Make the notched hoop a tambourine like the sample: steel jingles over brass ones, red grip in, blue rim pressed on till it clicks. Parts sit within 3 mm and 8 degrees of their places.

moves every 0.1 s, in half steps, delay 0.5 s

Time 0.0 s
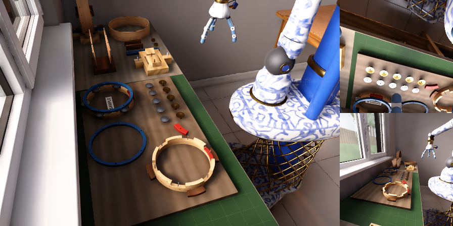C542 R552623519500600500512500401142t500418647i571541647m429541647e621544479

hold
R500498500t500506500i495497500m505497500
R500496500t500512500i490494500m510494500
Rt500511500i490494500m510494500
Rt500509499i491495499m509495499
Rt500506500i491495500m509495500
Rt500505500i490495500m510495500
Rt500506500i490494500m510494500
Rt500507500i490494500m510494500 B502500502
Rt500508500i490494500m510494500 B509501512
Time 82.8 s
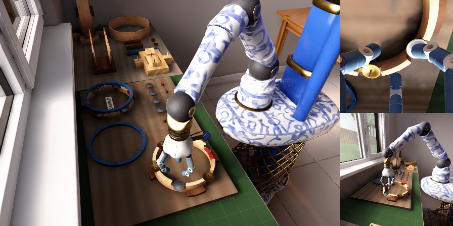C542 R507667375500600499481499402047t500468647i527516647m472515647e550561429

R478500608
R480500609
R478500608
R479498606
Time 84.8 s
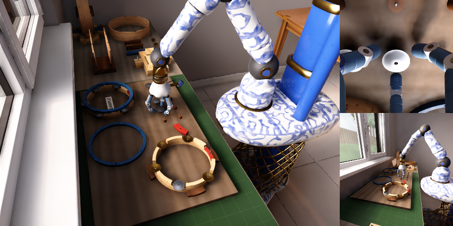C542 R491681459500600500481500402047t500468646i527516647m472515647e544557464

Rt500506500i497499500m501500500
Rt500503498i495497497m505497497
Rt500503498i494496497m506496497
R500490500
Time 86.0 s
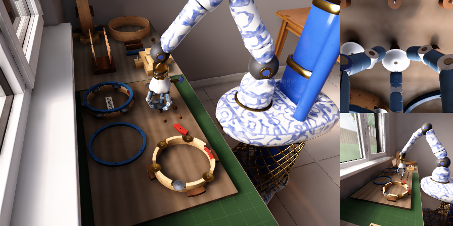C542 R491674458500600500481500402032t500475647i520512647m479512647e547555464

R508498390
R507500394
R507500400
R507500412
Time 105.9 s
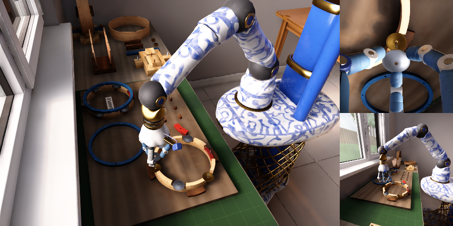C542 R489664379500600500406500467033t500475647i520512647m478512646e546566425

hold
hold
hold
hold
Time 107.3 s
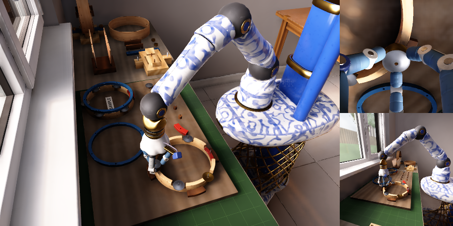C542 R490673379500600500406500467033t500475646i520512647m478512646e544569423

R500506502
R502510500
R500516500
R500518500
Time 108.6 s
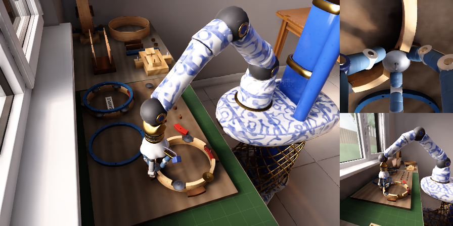C542 R489678379500600500406500467033t500475645i520512646m478512646e542571422

R496452536t500496500i504503500m496502500
R493456566i505503500m497502500
R488474591
R487492605t500499501
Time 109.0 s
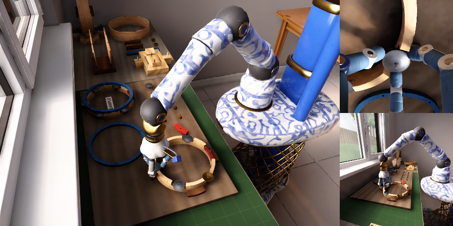C542 R489677379500600500406500467035t500474646i521512647m477513647e543570422

R486500611
R486500613
R488498613t500499500
R486498613
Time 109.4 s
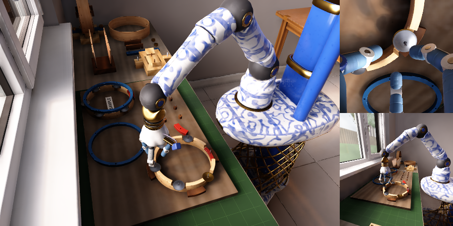C542 R489668386499600500406499467043t500470646i525515647m474515647e546564428

R486500613
R486500611
R486500611
R486500611
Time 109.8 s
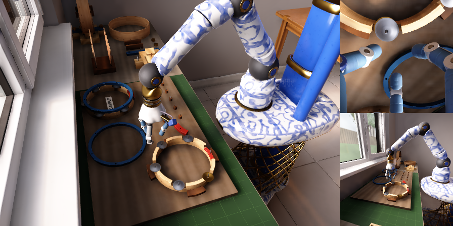C542 R486667410500600500406500467046t500469647i527516647m473515647e547559439

R486500611
R488500613
R488500613
R486500613
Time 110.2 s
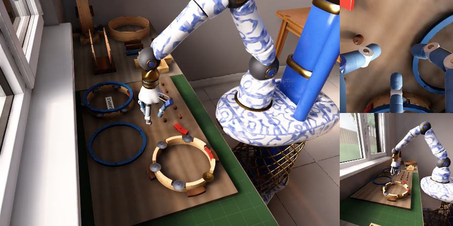C542 R483667434500600500406500467047t500468647i527516647m473515647e547556450

R486500611
R486500611
R486508609
R487520605502502500500
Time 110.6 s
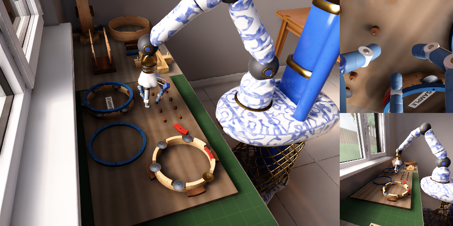C542 R480667459500600499406500467047t500468647i527516647m473515647e546556459

R490540589
R493556566
R496556538
R499544514
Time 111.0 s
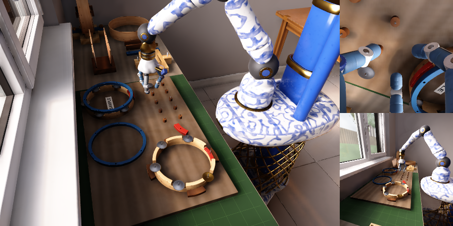C542 R478667483500600499406500467047t500468647i527516647m473515647e543558468

R500524502
hold
hold
hold
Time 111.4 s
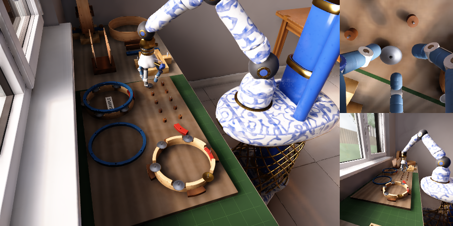C542 R476675502501600500405500467047t500468647i527516647m473515647e536564477

hold
Rt500503500i497498500m503498500
Rt500505500i495497500m505497500
Rt500505500
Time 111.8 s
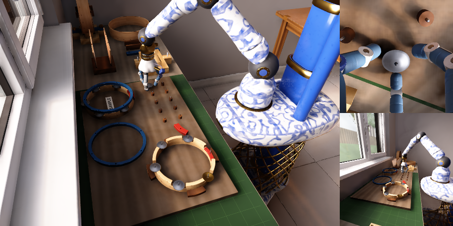C542 R475681504500600500405500467047t500468647i527516647m473515647e533567479

Rt500505500i495497500m505497500
Rt500505500i495497500m505497500
Rt500505500i495497500m505497500
Rt500503499i497498498m504498498
Rt500503498i495497497m505497497
R500498500
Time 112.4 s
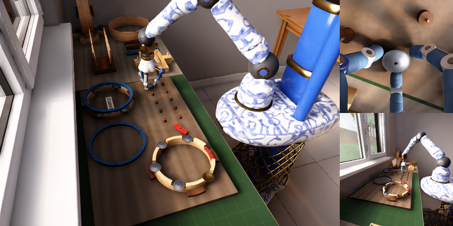C542 R475681504500600500405500467038t500473647i523514647m477513647e533567479

R500482500
R500464498
R505444490
R511434475
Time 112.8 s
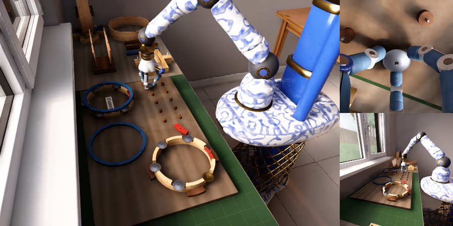C542 R475681504500600500405500467033t500475647i521512647m479512647e533567479

R524440446
R535458421
R540476408
R543488402
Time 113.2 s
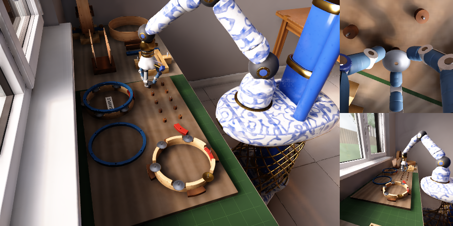C542 R475676504500600500405500467032t500475647i521512646m479512647e535566478

R545494400
R543498402
R543500402
R543500402
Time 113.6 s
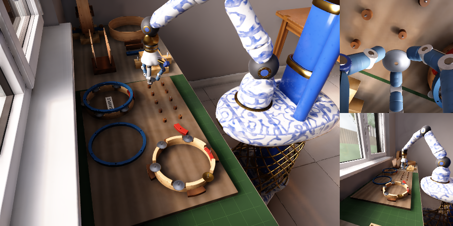C542 R481665491499600501405500467032t500475647i521512646m479512647e544557472

R545500402
R543500402
R543500402
R545500402
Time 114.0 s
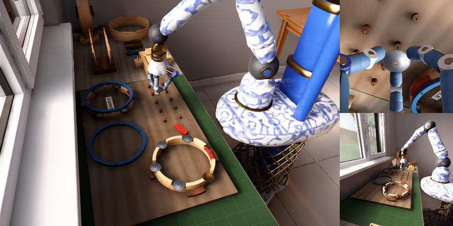C542 R490664470500600501405500468032t500475647i521512646m479512647e553551464

R545500402
R543498402
R543500402
R543500402
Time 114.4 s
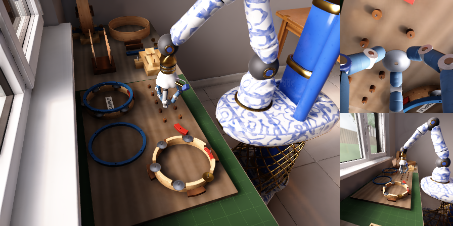C542 R499664448500600501405500467032t500475647i521512646m479512647e560549457

R543500402
R543500402t500504499i496499499
R545500402
R545498402
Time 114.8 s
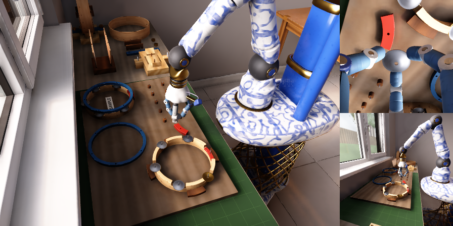C542 R509664427500600501405500468032t500475647i521512646m479512647e565547452

R543498402
R543500402
R542500408
R537500417
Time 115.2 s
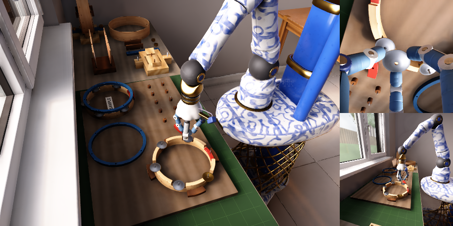C542 R518664405500600501405500468032t500475647i521512647m479512647e566548446

R529500435
R521500450
R513500473
hold
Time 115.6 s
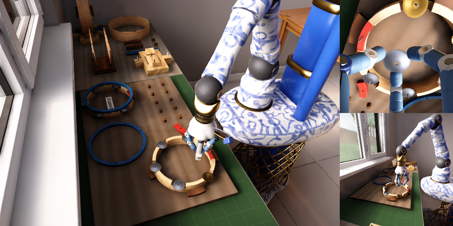C542 R527664384500600501405500468032t500475647i521513647m479512647e565551437

R500498502498500500500i496497498
hold
R500502500
R502518500
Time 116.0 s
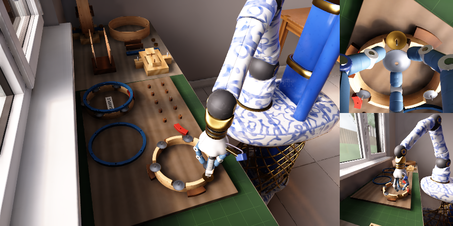C542 R533664371500600501405500467032t500475647i521513647m479512647e565554429

R504532500
R504536500
R502530500
R500522502
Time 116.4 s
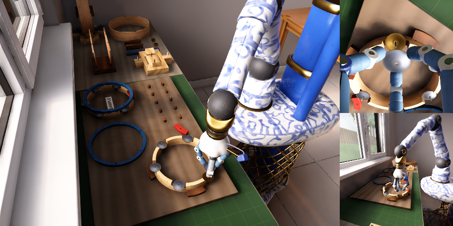C542 R533664371500600500405500468032t500475647i521512646m479512647e565554429

R500514502
R500506500
hold
hold
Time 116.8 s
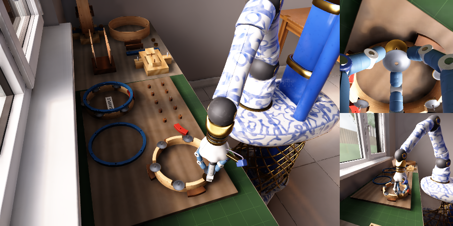C542 R534670371500600500405500468032t500475647i521512646m479512647e563556427

hold
hold
hold
hold
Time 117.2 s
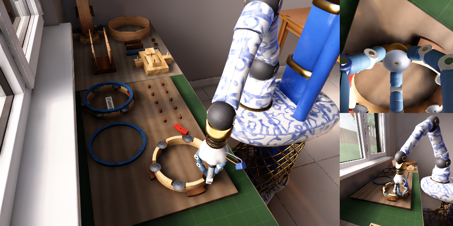C542 R534673371500600500405500468032t500475647i521512646m479512647e562557425

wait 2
R500500500
R500502500
R500504500
R498504502
R498504502
R500504502
R500506500
R500510500
R500516500
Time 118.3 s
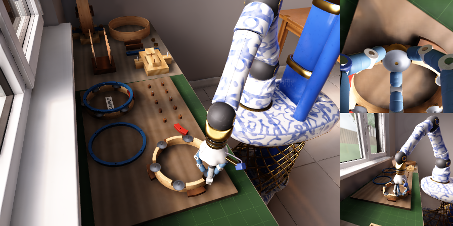C542 R534674371500600500405500467032t500475647i521512646m479512647e562557425

R500518500i496499499
R500512500
hold
hold
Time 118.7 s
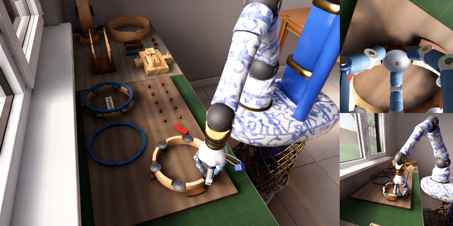C542 R534675371500600500405500467032t500475647i521512646m479512647e562557424

R500500500t500503499i497498499m503498499
R500498500t500501500i499499500m501499500
R500496500t500499500i501500500m499500500
R500492500t500498500i501501500m499501500
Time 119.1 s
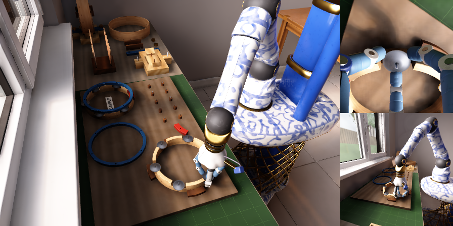C542 R534678371500600500405500467032t500475647i521513647m479512647e561559423

R500476500t500498500i502501500m498501500
R492458499t500497500i502502500m498501500
R466452502500498500500t500495500i505503500m495503500
R435458503500494500500
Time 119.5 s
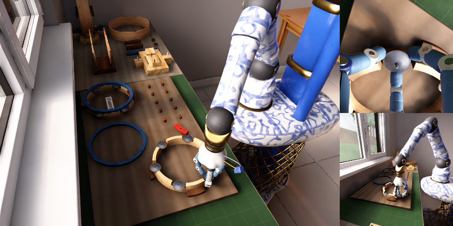C542 R534678371500600500405500467033t500475647i521513647m479512647e561559423

R409474502500490500500i503501500
R393492503500490500500
R387500502500490500500
R389500504500488500500
